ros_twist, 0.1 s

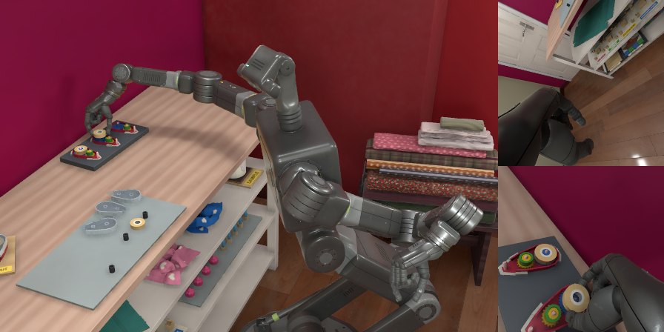R 602 -586 875, 1 21 -98, 100 -4 0, 25, tips 15 19 124, 15 73 125, 6 44 66, -10 41 59, -22 41 54. L -121 463 921, 11 40 -91, -97 26 0, 12, tips 15 -27 124, 16 -65 126, 7 -44 74, -10 -40 66, -21 -39 59. Base. Camera 401 1533 1941, -13 -85 -51, -99 16 -1

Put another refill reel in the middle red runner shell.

right_twist: {linear: {x: -0.003, y: 0.003, z: -0.021}, angular: {x: 0.00, y: 0.00, z: 0.00}}
right_gripper: {position: 0.009}
right_thumb: {thumb_x: 0.000, thumb_y: 0.000, thumb_z: 0.000}
right_index: {index_x: 0.000, index_y: 0.000, index_z: 0.000}
right_middle: {middle_x: 0.000, middle_y: 0.000, middle_z: 0.000}
right_ring: {ring_x: 0.000, ring_y: 0.000, ring_z: 0.000}
right_little: {little_x: 0.000, little_y: 0.000, little_z: 0.000}
left_twist: {linear: {x: 0.000, y: 0.000, z: 0.000}, angular: {x: 0.00, y: 0.00, z: 0.00}}
left_gripper: {position: 0.012}
left_thumb: {thumb_x: 0.000, thumb_y: 0.000, thumb_z: 0.000}
left_index: {index_x: 0.000, index_y: 0.000, index_z: 0.000}
left_middle: {middle_x: 0.000, middle_y: 0.000, middle_z: 0.000}
left_ring: {ring_x: 0.000, ring_y: 0.000, ring_z: 0.000}
left_little: {little_x: 0.000, little_y: 0.000, little_z: 0.000}
cmd_vel: {linear: {x: 0.000, y: 0.000}, angular: {z: 0.00}}
